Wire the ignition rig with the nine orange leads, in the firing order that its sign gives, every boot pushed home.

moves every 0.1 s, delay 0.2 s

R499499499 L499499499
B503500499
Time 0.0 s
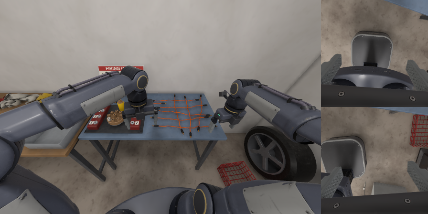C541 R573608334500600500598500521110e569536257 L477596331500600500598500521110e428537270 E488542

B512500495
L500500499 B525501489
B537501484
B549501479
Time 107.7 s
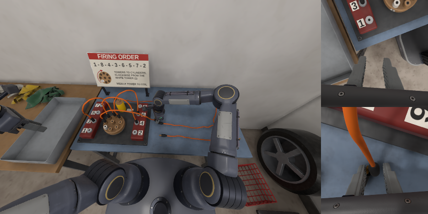C552 R491669351488599495467500595028e569586332 L377599303510598518588500452028e409547223 E503553

hold
hold
hold
hold
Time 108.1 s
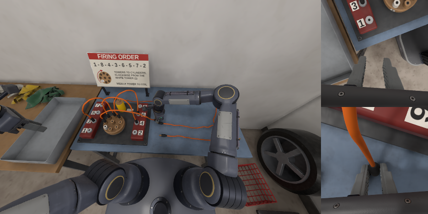C552 R491669351488599495467501595018e569586332 L377599303510598518588500452028e409547223 E503553

hold
R501494500
R500486500500500501500
R499473501500502504500
R499462502499504506500
R498450505497506509500e517488490
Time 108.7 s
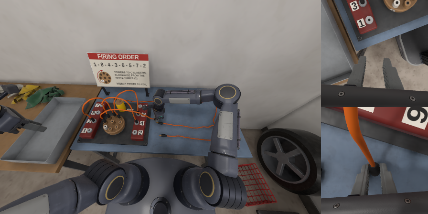C552 R490665351487599495467500595017e569585331 L377599303510598518588500452028e409547223 E503553

R496441507496508512500e519489489
R495437508496509515500e520489488
R495436511496509516500e518490488
R493445519496509517500e513497493
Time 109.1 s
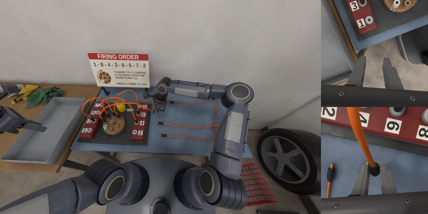C552 R489644353473596493477500597017e575579327 L377599303510598518588500452028e409547223 E503553

R491457528497510517500e507505499
R491478535498510517500e505515505
R491499536499510516500e505525509
R492520531499509516500
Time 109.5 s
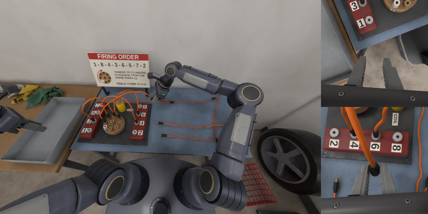C552 R486623363450587495490501600017e581577324 L377599303510598518588500452028e408547224 E503553

R493535523500508514500
R494545513500507511500
R493546505500505507500
R486539501500502504500
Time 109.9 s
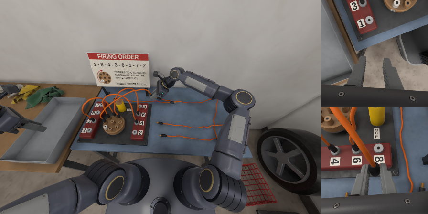C552 R482633375433574500502501600017e584589327 L377599303510598518588500452028e408547223 E503553

R478529500
R468518500
R463509500e470507512
R466503500
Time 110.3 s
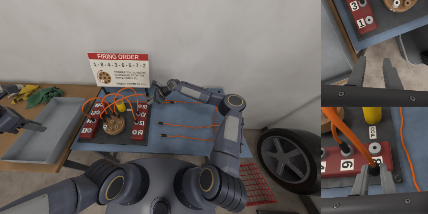C552 R475648376430571502505502600017e582599330 L377599303509598518588500452028e408547223 E503553

R471500500
R481499500
R490499500
hold
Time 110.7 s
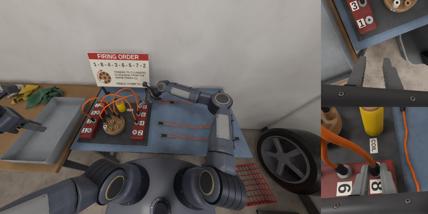C552 R461649376430571502505502600017e571601335 L377599303510598518588500452028e409547223 E503553

R499499499500501501500
hold
hold
R501502500
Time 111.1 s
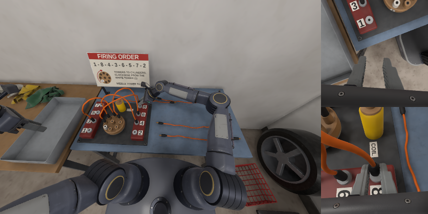C552 R459649376429571503505502600017e568601335 L377599303510598518588500452028e409547223 E503553

R501505501501500500500
R501507500
R501507499
R500509499
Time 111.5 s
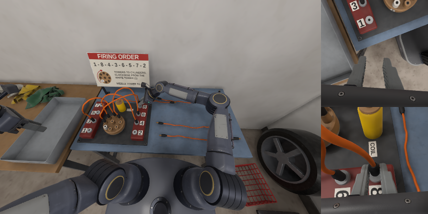C552 R460651377429571503506501600017e568602335 L377599303510598518588500452028e409547223 E503553

R500510499500500499500
R501507499
hold
hold
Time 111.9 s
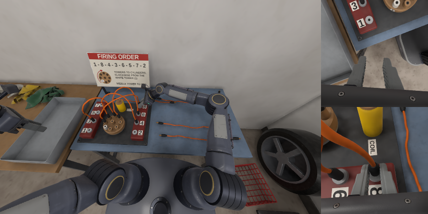C552 R459654377429571504506501600017e568603336 L377599303510598518588500452028e408547224 E503553

hold
R501508499
R501513499500500498500
R501516499499500497500
R501518499
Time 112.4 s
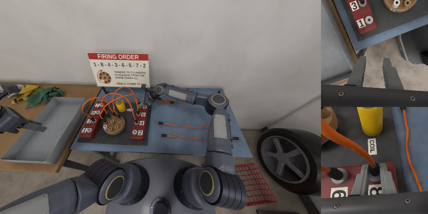C552 R459654377429570504506500600017e568604336 L377599303510598518588500452028e408547224 E503553

R501518499
R501514499
R501508499500499498500
R501501499500499499500
R502498499500500500500
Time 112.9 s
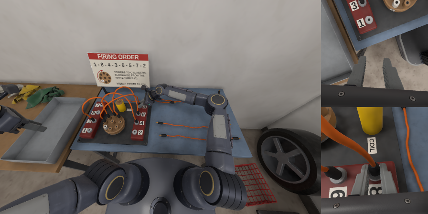C552 R459656377429571503506501600017e567604336 L377599303510598518588500452028e408547224 E503553

R502496499500500501500
hold
R501495499
hold
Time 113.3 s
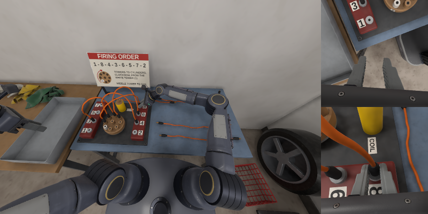C552 R460656377429570503505501600017e568604335 L377598303510598518588500452028e409547223 E503553

hold
R501497499500500500511
R501498499e501504500
hold
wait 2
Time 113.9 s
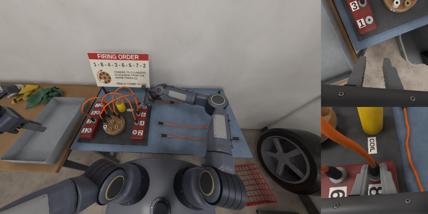C552 R459656377429571503505501600021e568605336 L377599303510598518588500452028e409547223 E503553

R501501499
hold
hold
hold
